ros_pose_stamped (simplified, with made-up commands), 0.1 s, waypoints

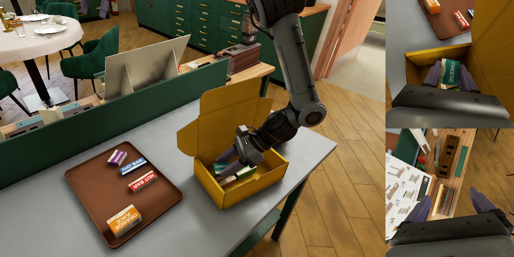R 571 -22 369, 20 46 -86, 95 -30 6, 94. L -38 536 78, 69 17 -70, 24 -97 0, 43. Base. Camera -7 1041 628, 10 -77 -63, -99 -13 0
right_pose: {position: {x: 0.5714, y: -0.0222, z: 0.3691}, orientation: {x: -0.773, y: -0.578, z: -0.225, w: 0.130}}
right_gripper: {position: 0.0940}
left_pose: {position: {x: -0.0378, y: 0.5364, z: 0.0784}, orientation: {x: -0.916, y: -0.114, z: -0.383, w: 0.045}}
left_gripper: {position: 0.0433}
base: {forward: 0.0000, left: 0.0000, turn_left: 0.000}

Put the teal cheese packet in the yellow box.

right_pose: {position: {x: 0.5717, y: -0.0219, z: 0.3696}, orientation: {x: -0.773, y: -0.578, z: -0.225, w: 0.130}}
left_pose: {position: {x: -0.0384, y: 0.5362, z: 0.0536}, orientation: {x: -0.916, y: -0.114, z: -0.382, w: 0.046}}
left_gripper: {position: 0.0421}
base: {forward: 0.0000, left: 0.0005, turn_left: -0.001}
